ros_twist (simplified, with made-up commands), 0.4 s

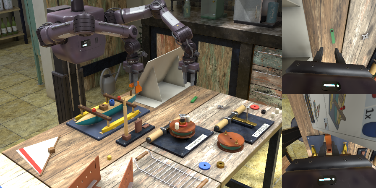R 399 66 940, 0 -1 -100, 100 0 0, 16. L 598 305 917, 2 2 -100, 100 -5 2, 38. Base. Camera 1602 -1200 1677, -61 67 -42, 75 66 -3

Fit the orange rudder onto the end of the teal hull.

right_twist: {linear: {x: -0.020, y: -0.001, z: -0.028}, angular: {x: 0.00, y: 0.00, z: 0.00}}
right_gripper: {position: 0.000}
left_twist: {linear: {x: 0.046, y: 0.076, z: -0.129}, angular: {x: -0.04, y: 0.05, z: 0.60}}
left_gripper: {position: 0.038}
cmd_vel: {linear: {x: 0.000, y: 0.000}, angular: {z: 0.000}}
